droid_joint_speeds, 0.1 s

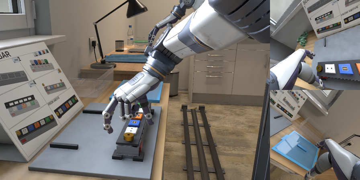R joints -35 23 39 135 46 -75 -8, 309 -410 236, 0 0 -100, 100 0 0, 96, tips 15 -12 123, 21 106 124, 4 106 125, -13 107 122, -28 104 102. L joints 26 54 -81 122 -2 -83 107, 370 234 100, 0 0 -100, -89 -45 0, 96, tips 15 11 123, 23 -105 124, 6 -99 126, -10 -41 66, -21 -39 60. Torso joints 849. Base. Camera 275 823 368, 13 -95 -28, -99 -14 0

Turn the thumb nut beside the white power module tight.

[0.00, 0.00, 0.00, 0.00, 0.00, 0.00, 0.00, 0.00, 0.000, 0.000, 0.000, 0.000, 0.000, 0.000, 0.000, 0.000, 0.000, 0.000, 0.000, 0.000, 0.000, 0.000, 0.000, 0.00, 0.00, 0.00, 0.00, 0.00, 0.00, 0.00, 0.00, 0.005, -0.018, 0.005, 0.003, 0.024, 0.006, -0.001, 0.039, -0.004, 0.000, 0.000, 0.000, 0.000, 0.000, 0.000, 0.000, 0.000, 0.000, 0.00]
